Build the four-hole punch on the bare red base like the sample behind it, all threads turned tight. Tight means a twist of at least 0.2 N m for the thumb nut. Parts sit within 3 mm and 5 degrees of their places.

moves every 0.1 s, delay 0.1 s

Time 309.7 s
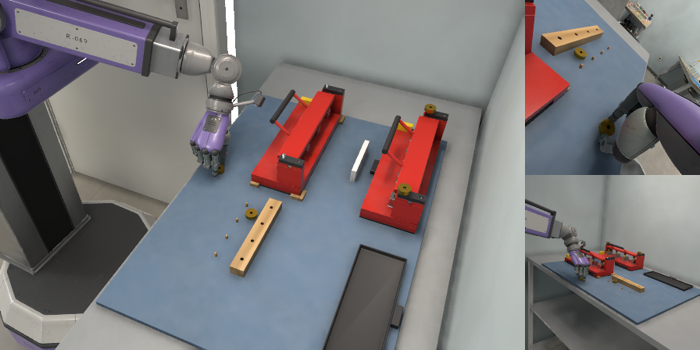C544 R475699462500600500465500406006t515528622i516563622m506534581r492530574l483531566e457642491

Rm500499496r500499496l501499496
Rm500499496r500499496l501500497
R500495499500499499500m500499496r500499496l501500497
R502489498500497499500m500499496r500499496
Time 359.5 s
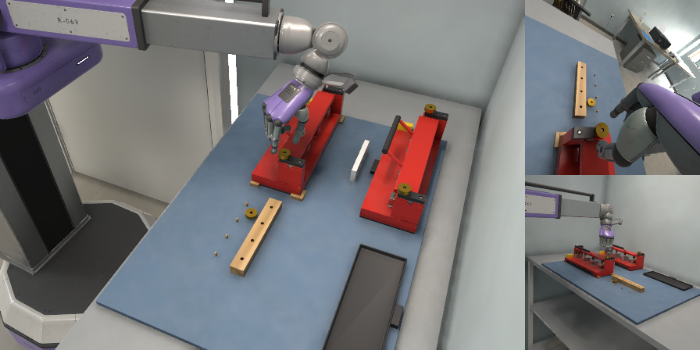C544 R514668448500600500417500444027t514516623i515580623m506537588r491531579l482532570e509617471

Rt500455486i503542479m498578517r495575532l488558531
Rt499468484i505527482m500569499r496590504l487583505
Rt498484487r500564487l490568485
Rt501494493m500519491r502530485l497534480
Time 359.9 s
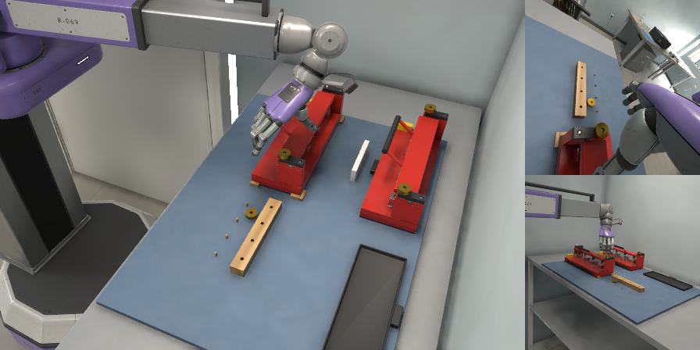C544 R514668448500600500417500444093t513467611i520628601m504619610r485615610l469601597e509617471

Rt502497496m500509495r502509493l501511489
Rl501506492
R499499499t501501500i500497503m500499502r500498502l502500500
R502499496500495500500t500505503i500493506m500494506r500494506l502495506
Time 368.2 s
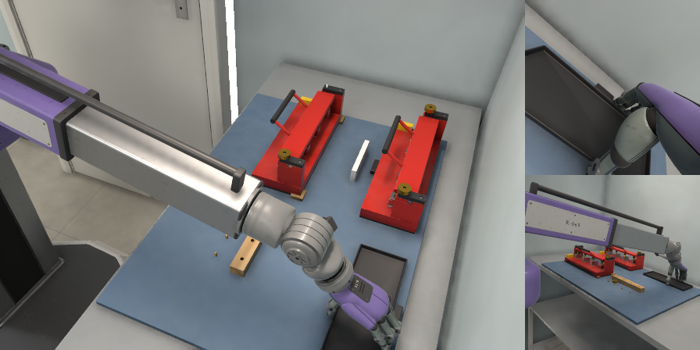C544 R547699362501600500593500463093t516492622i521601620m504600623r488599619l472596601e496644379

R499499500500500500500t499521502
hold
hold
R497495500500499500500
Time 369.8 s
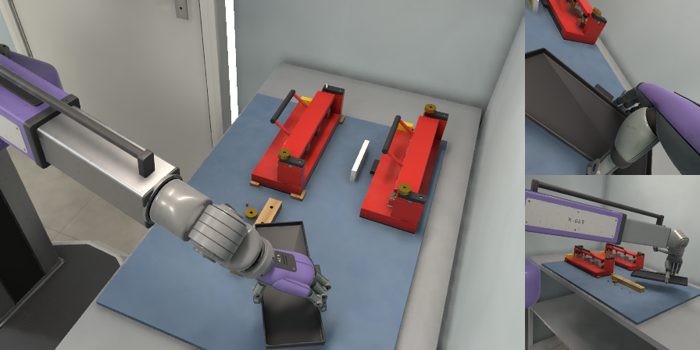C544 R512685367501600500599499516093t515492622i521600620m504599623r487599620l472595601e463632373

R455500507501481500500
R455500507500481500500
R455502507500481501500
R455507506501481501500
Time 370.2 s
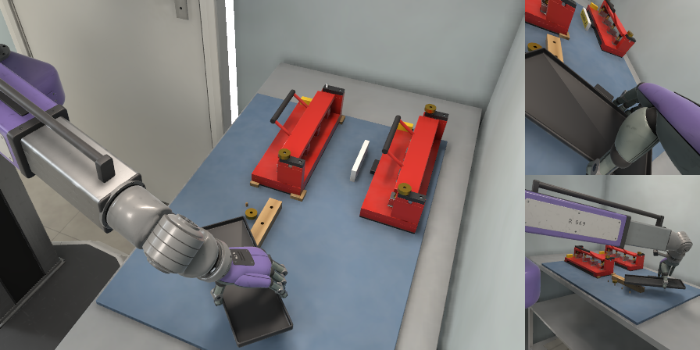C544 R496685369501600500592499538093t515492622i521600620m504599623r487599620l472595601e449632370

R456514506501481501500
R460521506501483501500
R466524505500486501500
R477520503500490501500
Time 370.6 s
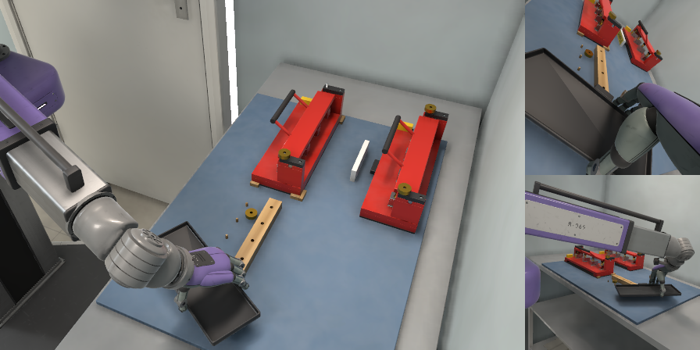C544 R478689372501600500579499561093t515492622i521600620m504599623r487599620l472595601e438636368

R487513502500495501500
R495506500
R498502500
hold
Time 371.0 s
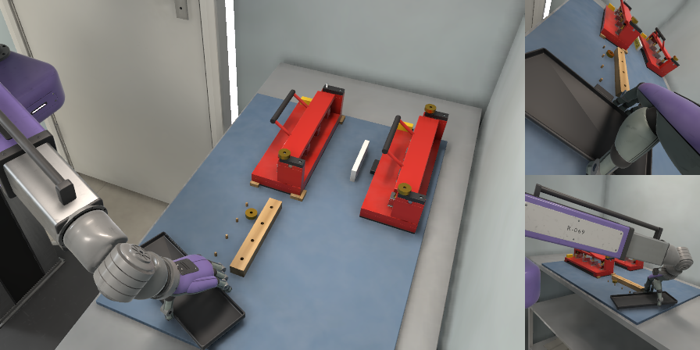C544 R470696373501600500571499570093t515492622i521600620m504599623r487599620l472595601e434641367

hold
R500500500501500500500
R500502500501500501500
R499504500502500502500
R499505500
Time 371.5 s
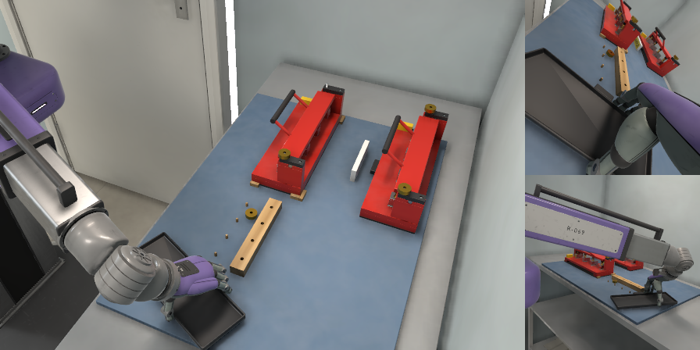C544 R470697373500600501572499570093t515492622i521600620m504599623r487599620l472595601e435642367

R499504499501500501500
R499503499501500501500
hold
hold
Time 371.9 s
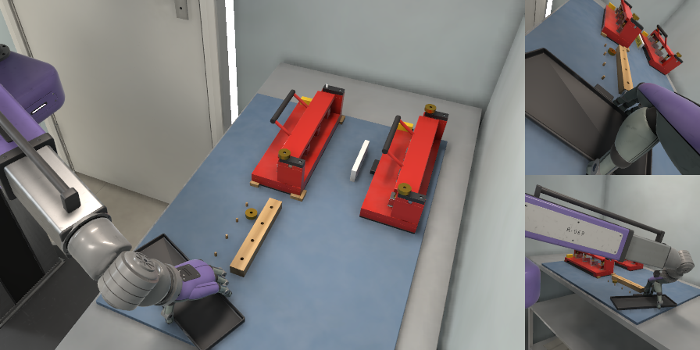C544 R470699373498600503571500570093t515492622i521600620m504599623r487599620l472595601e436643366

Rt499515502i500494502m501494501r501497500l501498501
R500500500500499500500t500505501i500498500m500498500r500499500l500500501
Rt500499500i500500499m500501500r500501500l500501500
R500499500500500500500l500502499
R499494500500501500500t499500500i500501499m500501500r500501500l499503498
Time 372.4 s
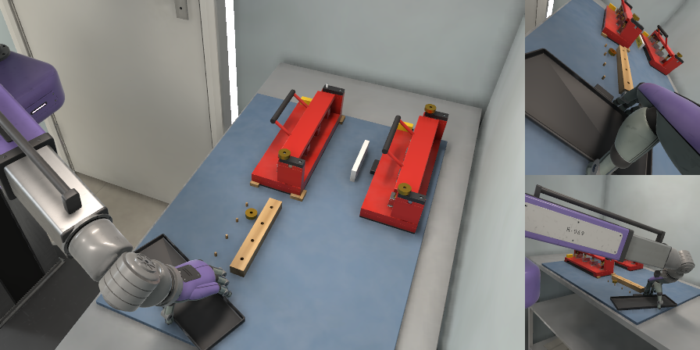C544 R470699373497600503571500570093t515490622i521601620m504600623r488600619l472595602e436643366

R499488500t500500499i500501499m500501500r500501500l499503498
R499485500t500498499i500505497m500503500r500503500l499505497
R499486500t500497499i500504498m500504500r500502501l500504498
R499491500t500498499m500507498r500506499l501504497
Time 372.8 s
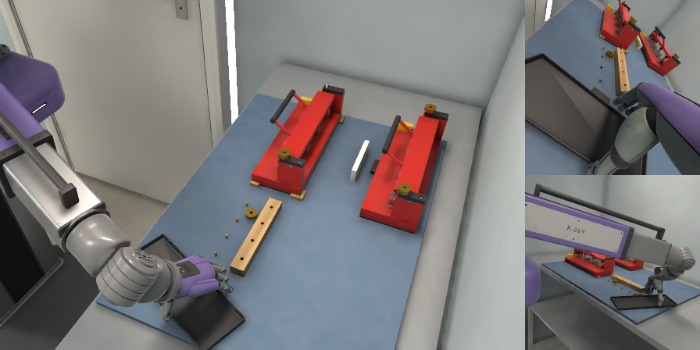C544 R470695373497600503572500570093t515489621i521603619m504602623r488602619l471599600e436640366

R499495500r500505498l501503498
Rm500503499r500504498
Rr500502499l500501499
hold
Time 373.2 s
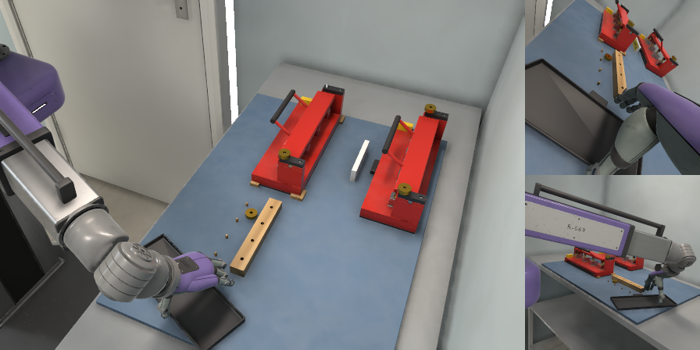C544 R470693373497600503572500570093t515487620i521606618m504608621r487608618l472604597e436638366

R500499500500503500500t500499500i500501500m500501500r500502499l500501499
R500499500500507500500i500501499
R500499501500514500500i500501499l500501499
R501499501500523500500
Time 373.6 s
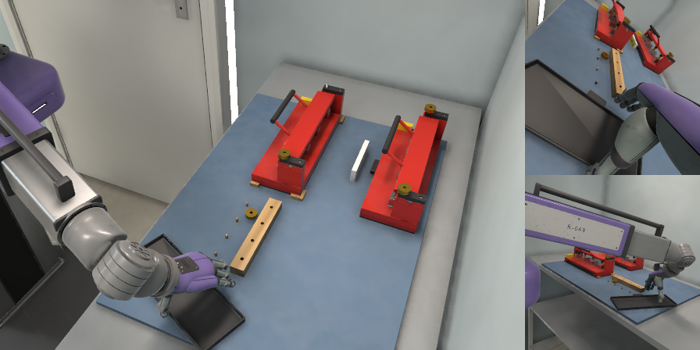C544 R470693373497600503575500567093t515487620i521607617m504609621r487609617l472605596e435638367

R501498501500529499500
R501497501499532499500
R501497501499534500500
R501498501499534500500
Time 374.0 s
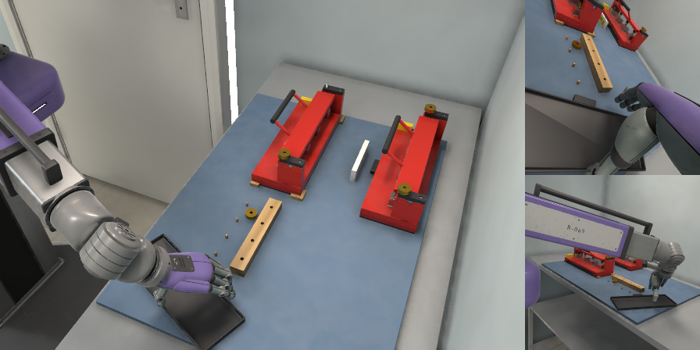C544 R471693373499600504596500529093t515487620i521607617m504609621r487610617l472605596e428638374

R500498502499534500500
R499498503499534500500
R497498503499534500500
R497498503499534500500
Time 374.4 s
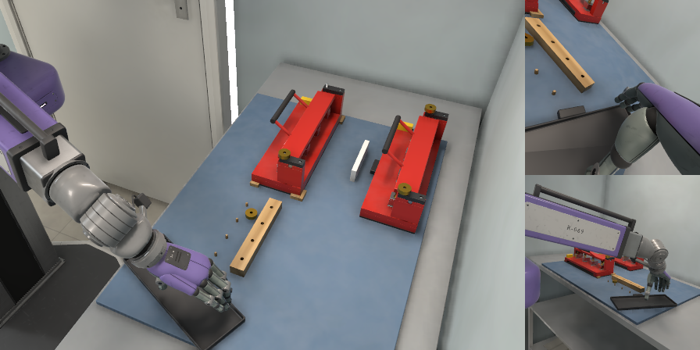C544 R471692374500600504598500481093t515487620i521607617m504609621r487610617l472605596e424637387

R497498504499533500500
R497498504499534500500
R497499504499534501500
R497499504499534501500
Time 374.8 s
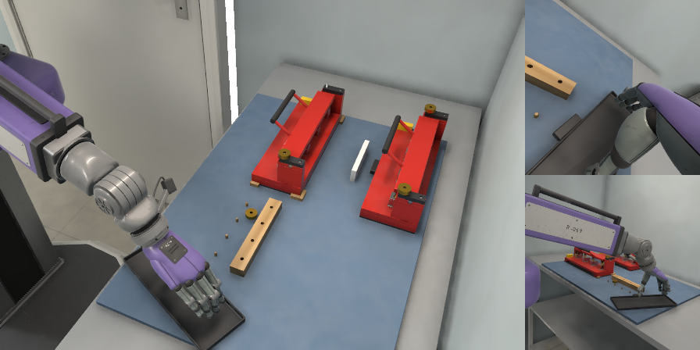C544 R470692375502600503578500438093t515487620i521607617m504609621r487610617l472605596e424636400

R495498505499533501500
R492497506499534501500
R491497506499534501500
R491498506499534501500
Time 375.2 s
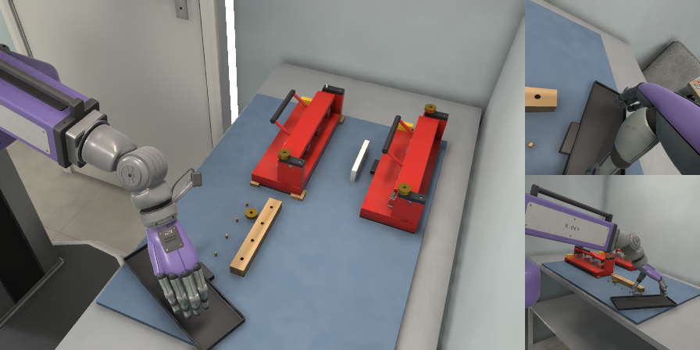C544 R468691378502600502542501409093t515487620i521607617m504609621r487610617l472605596e429635410

R491498507499534501500
R491498507500534501500
R490498507500534502500
R489498508500534502500
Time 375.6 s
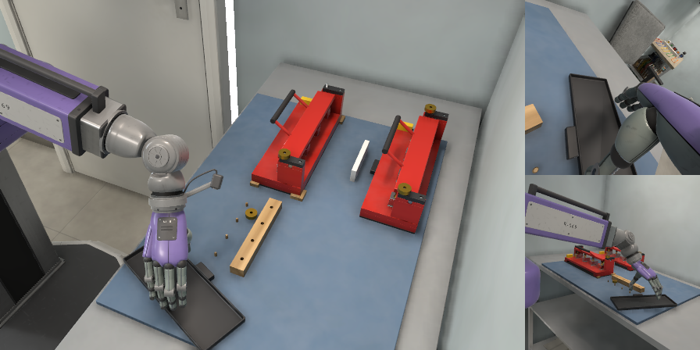C544 R464690381502600500495501400093t515487620i521607617m504609621r487610617l472605596e436635416

R488498509500534502500
R487498509501534501500
R488499508501532501500
R489501508501529501500
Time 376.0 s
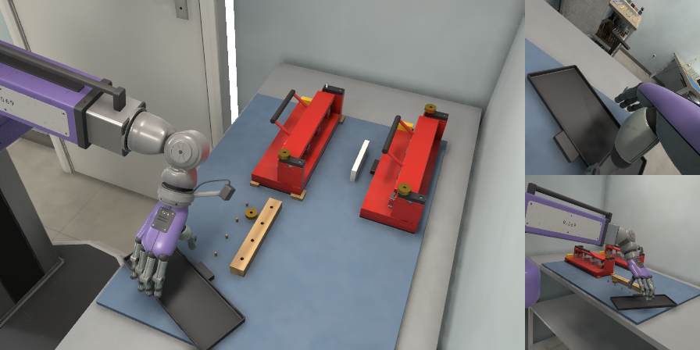C544 R460690384502600500450501414093t515487620i521607617m504609621r487610617l472605596e445635418

R492503506500521502500
R495504503500513501500
R497503501501506501500
hold
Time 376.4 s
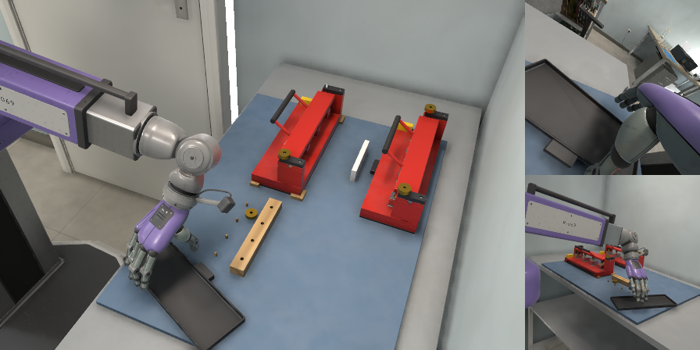C544 R457691386501600500429500430093t515487620i521607617m504609621r487610617l472605596e450636416

hold
R499499500500500500500
hold
R499500500
R499503499
R499507499
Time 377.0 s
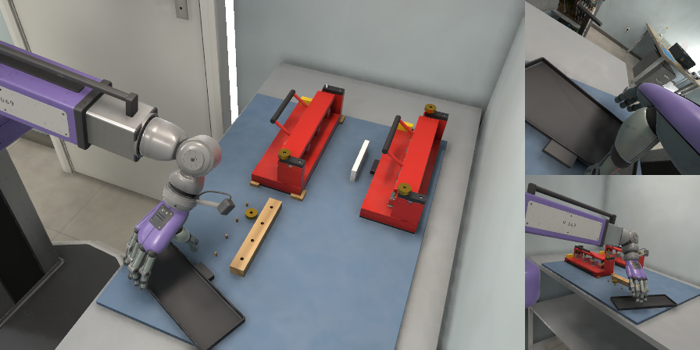C544 R457692386500600500428500430093t515487620i521607617m504609621r487610617l472605596e450636416

R499513499
R499516499
R499514499
R499509499
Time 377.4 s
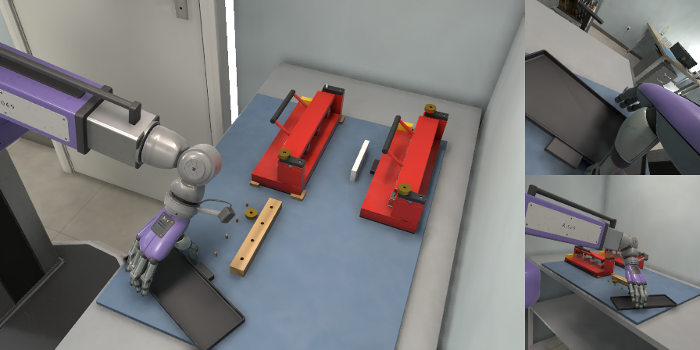C544 R457697386500600500428500430093t515487620i521607617m504609621r487610617l472605596e451640416

hold
R499501500
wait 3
Rt500504502i500498502m500495502r500497502l500497502
R499499499500499500500t500505502i500497503m500494502r500496503l500496503
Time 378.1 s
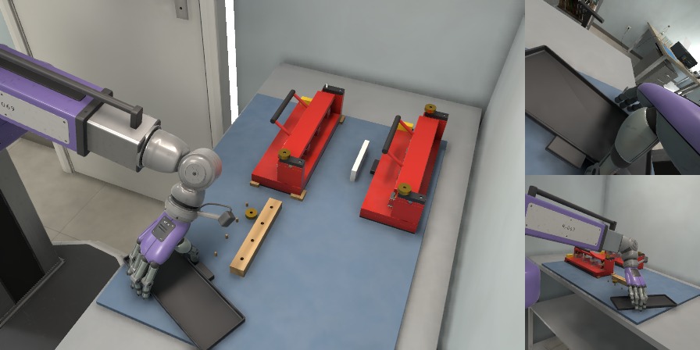C544 R457699386500600500428500430093t515487620i521607617m504609621r487610617l472605596e451643415

Ri500495502m500494501r500495502l500496503
R500499500500500500500t500503500i500494502m500495500r500493501
R500500500m500495500l500497502
Rt500497499i500502499m500495500r500495500l500497502
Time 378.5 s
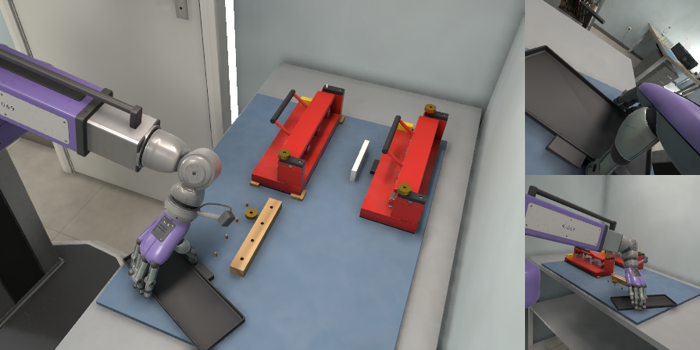C544 R457699386500600500429500430093t515491622i521603619m504602623r487604620l472601599e451643416

Rt500499500m500499500r500497500l500497502
Rt500508502i500498501m500498501
Rt500517503i500493502m500495501
Rt500521503i500491503m500494501r500497501
